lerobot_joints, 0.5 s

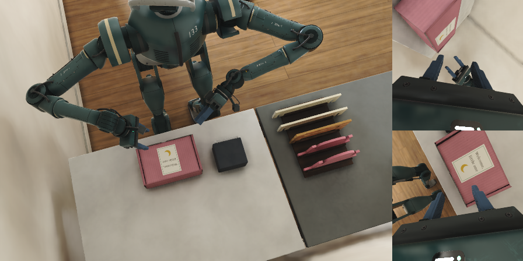R joints 57 72 -47 127 -82 79 -21, 380 -217 182, 16 43 -89, 95 -31 2, 60. L joints 95 51 -118 138 -20 -27 35, 377 -1 192, 46 -85 -26, 46 -2 89, 60. Torso joints 362. Base. Camera 787 -150 1381, -30 10 -95, 32 95 0
{"right_j1.pos": 57.2, "right_j2.pos": 72.0, "right_j3.pos": -46.9, "right_j4.pos": 127.0, "right_j5.pos": -82.4, "right_j6.pos": 79.2, "right_j7.pos": -20.5, "right_grip.pos": 55, "left_j1.pos": 94.9, "left_j2.pos": 50.9, "left_j3.pos": -118.4, "left_j4.pos": 138.4, "left_j5.pos": -20.2, "left_j6.pos": -26.8, "left_j7.pos": 34.9, "left_grip.pos": 54, "t1.pos": 362.5, "forward.pos": 0.0, "left.pos": 0.0, "turn_left.pos": 0.0}

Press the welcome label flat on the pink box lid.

{"done": true}
